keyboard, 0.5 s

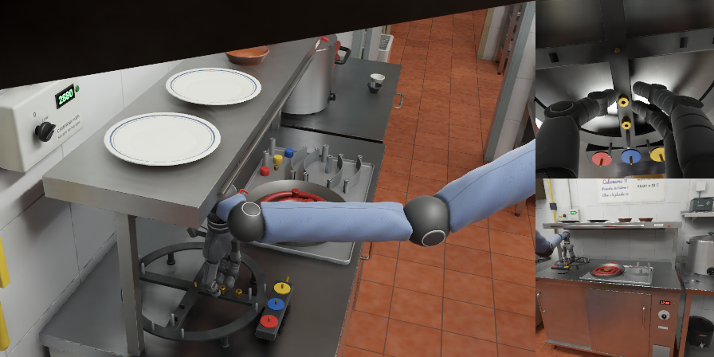R -65 998 1143, 1 100 0, 43 0 90, 21, tips 0 -22 177, 15 21 178, -15 21 178. Base. Camera 1070, 3 51 86, 100 -5 0

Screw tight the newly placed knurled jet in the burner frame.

> x11 thumb 0 3 -1 index 0 -8 0 middle 0 -8 0
